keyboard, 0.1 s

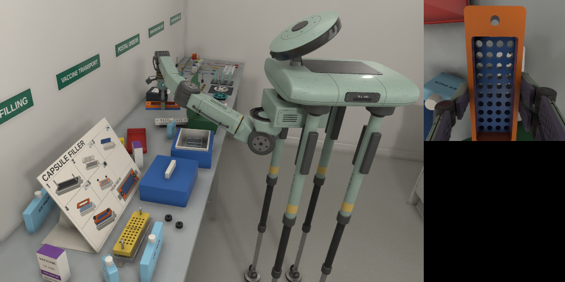R -217 676 1610, 1 100 -1, -13 1 99, 55. Base. Camera 820, 3 48 88, 100 -6 0

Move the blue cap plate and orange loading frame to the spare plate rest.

> d5 f14 w10 x11
